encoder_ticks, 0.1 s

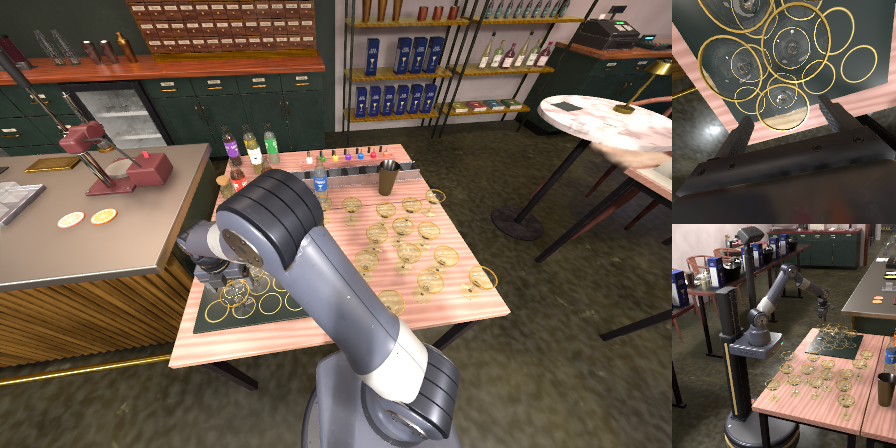R joints -52 47 76 0 57 53, 374 407 147, 0 0 -100, -1 -100 0, 95. Torso joints 545. Base. Head -7 48. Camera 19 146 777, 66 -8 -74, -12 -99 0
1454,2583,2909,2048,2699,2648,95,545,0,0,2048,1968,2594

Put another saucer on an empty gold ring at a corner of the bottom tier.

1501,2559,2905,2041,2720,2610,97,545,0,0,2048,1968,2594
